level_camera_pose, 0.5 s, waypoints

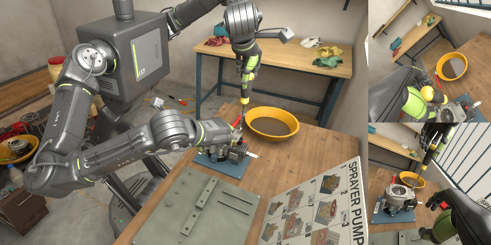R 72 435 481, 15 94 31, 83 -29 48, 46, tips 15 16 124, 24 77 126, 6 77 125, -10 40 66, -21 39 59. L 186 326 642, -1 100 1, -49 0 -87, 46, tips 15 -16 124, 21 -77 126, 4 -78 126, -12 -78 122, -28 -80 109. Base. Camera 1476, -1 60 80, 100 2 0
R518609370515594531583471548046t500500500i500500500m500500500r500500500l500500500 L547581410499600501451500413046t500500500i500500500m500500500r500500500l500500500 B500500500

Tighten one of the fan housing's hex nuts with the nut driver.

R518609370515594531583471548047 L547582410499600500451500413046
